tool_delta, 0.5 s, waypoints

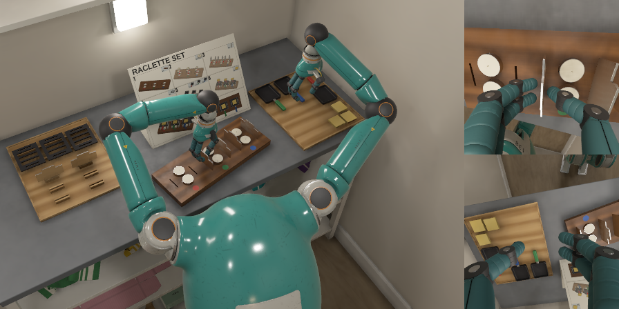R 289 1177 1275, -1 100 0, -91 0 -42, 46, tips 0 -32 145, 12 31 146, -12 31 147. L -41 1357 1146, -5 100 -7, 73 8 68, 13, tips 0 16 145, 12 -14 146, -12 -14 146. Base. Camera 1431, 3 76 65, 100 -4 0

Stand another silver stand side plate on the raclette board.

R500500500500500500501t500500500i500500500m500500500 L500499485500500500502t500501500i500499500m500498500
